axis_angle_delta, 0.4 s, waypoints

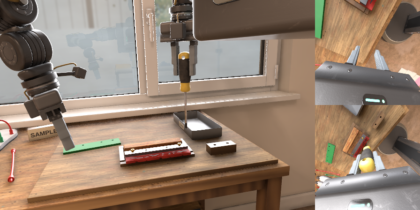R 417 -50 997, 1 0 -100, -89 -46 -1, 33. L 482 242 863, -5 -24 -97, -99 12 3, 44. Camera -40 326 1048, 82 -52 -23, -54 -84 -5

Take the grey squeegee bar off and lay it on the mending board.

right position: -0.1 -0.1 0.0; rotation: -0.41 0.86 -0.31 0.5; gripper: 0.1
left position: -7.4 2.2 -2.1; rotation: 0.71 -0.07 0.70 19.6
